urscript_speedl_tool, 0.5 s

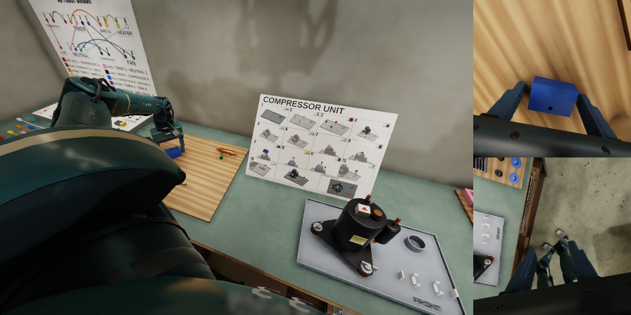R 470 276 -105, -1 100 -1, 12 -1 -99, 48. L -267 525 632, 1 100 -1, -87 0 -49, 78. Base. Head 48 41. Camera 554, 0 66 75, 100 0 0

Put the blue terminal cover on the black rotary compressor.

speedl(in_tool([0.000, 0.000, 0.000, 0.00, 0.00, 0.00]), a=5) # right
rq_move(145) # right
speedl(in_tool([0.000, 0.001, 0.000, 0.01, -0.01, 0.00]), a=5) # left
rq_move(201) # left
set_base([0.000, 0.000, 0.000])
set_head([0.00, 0.00])
